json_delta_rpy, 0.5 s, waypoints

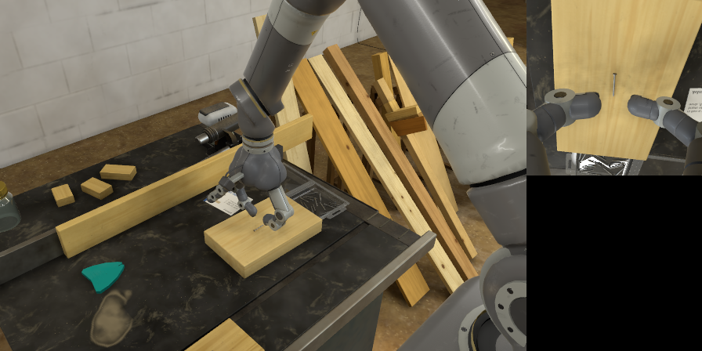R 604 -109 60, -1 0 -100, 100 7 -1, 25, tips 0 -25 158, 30 122 159, 0 23 160, -30 122 159. Camera 33 389 676, 62 -55 -56, -67 -74 -1

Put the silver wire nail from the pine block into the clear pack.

{"arm": {"position": {"x": 1.0, "y": -1.0, "z": -19.8}, "rotation": {"roll": 0.0, "pitch": -0.1, "yaw": 0.0}, "grip": 0.10, "thumb": {"thumb_x": 0.0, "thumb_y": 2.9, "thumb_z": 0.6}, "index": {"index_x": 0.0, "index_y": 2.8, "index_z": -2.8}, "middle": {"middle_x": 0.0, "middle_y": -6.7, "middle_z": -0.8}, "ring": {"ring_x": 0.0, "ring_y": 2.8, "ring_z": -2.8}}}
